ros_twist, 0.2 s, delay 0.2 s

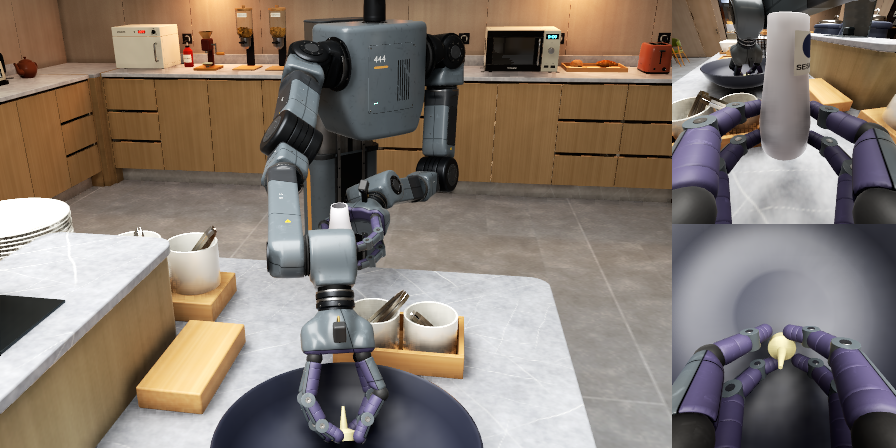R 849 -675 46, 49 -29 -83, -50 -87 1, 12, tips 23 -23 176, 22 8 173, -22 19 176, -22 -12 173. L 475 -409 132, 52 -82 -23, -85 -53 0, 50, tips 22 36 175, 22 -33 175, -22 -37 175, -22 38 175. Camera 1478 -1106 666, -77 52 -36, 57 82 -2

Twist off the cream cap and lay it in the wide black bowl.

right_twist: {linear: {x: 0.000, y: 0.000, z: 0.000}, angular: {x: 0.00, y: 0.00, z: 0.00}}
right_gripper: {position: 0.023}
right_thumb: {thumb_x: 0.000, thumb_y: 0.000, thumb_z: 0.000}
right_index: {index_x: 0.000, index_y: -0.005, index_z: -0.013}
right_middle: {middle_x: 0.000, middle_y: 0.000, middle_z: 0.000}
right_ring: {ring_x: 0.000, ring_y: 0.000, ring_z: -0.006}
left_twist: {linear: {x: 0.000, y: 0.000, z: 0.000}, angular: {x: 0.00, y: 0.00, z: 0.00}}
left_gripper: {position: 0.035}
left_thumb: {thumb_x: 0.000, thumb_y: 0.000, thumb_z: 0.000}
left_index: {index_x: 0.000, index_y: 0.000, index_z: 0.000}
left_middle: {middle_x: 0.000, middle_y: 0.000, middle_z: 0.000}
left_ring: {ring_x: 0.000, ring_y: 0.000, ring_z: 0.000}
